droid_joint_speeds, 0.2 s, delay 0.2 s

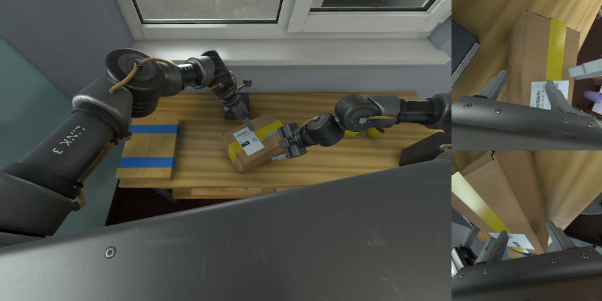R joints 64 66 -97 132 -37 -26 33, 384 -245 115, 28 46 -84, -91 -14 -38, 76. L joints 84 -19 -122 45 -38 40 -84, 516 -181 113, -28 -46 -84, -91 -14 38, 76. Torso joints 795. Base. Camera 112 -13 691, 45 -9 -89, -19 -98 0

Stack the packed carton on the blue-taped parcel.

[0.00, 0.00, 0.00, 0.00, 0.00, 0.00, 0.00, 0.31, 0.01, 0.01, 0.02, 0.04, -0.01, -0.02, 0.01, 0.30, 0.000, 0.000, 0.000, 0.00]
